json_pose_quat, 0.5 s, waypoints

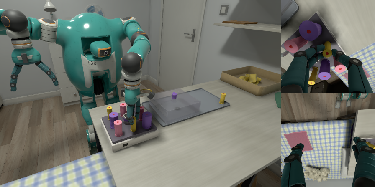R 377 -311 1034, 0 0 -100, 0 100 0, 126, tips 0 -75 146, 12 74 147, -12 74 147. L 596 18 909, 0 0 -100, 79 -62 0, 16, tips 0 17 145, 12 -17 146, -12 -16 147. Base. Camera 1099 -186 1310, -80 38 -46, 43 91 0
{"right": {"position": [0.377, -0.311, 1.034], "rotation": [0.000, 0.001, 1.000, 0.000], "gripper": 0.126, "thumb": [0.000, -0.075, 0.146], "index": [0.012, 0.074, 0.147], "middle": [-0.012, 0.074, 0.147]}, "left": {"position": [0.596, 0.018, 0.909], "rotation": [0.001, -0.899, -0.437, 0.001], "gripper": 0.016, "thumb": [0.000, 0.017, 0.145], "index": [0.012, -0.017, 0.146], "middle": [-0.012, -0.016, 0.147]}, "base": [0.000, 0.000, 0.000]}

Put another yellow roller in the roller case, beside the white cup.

{"left": {"position": [0.596, 0.021, 0.920], "rotation": [0.000, -0.901, -0.434, -0.004], "gripper": 0.022, "thumb": [0.000, 0.021, 0.146], "index": [0.012, -0.021, 0.146], "middle": [-0.012, -0.020, 0.147]}}
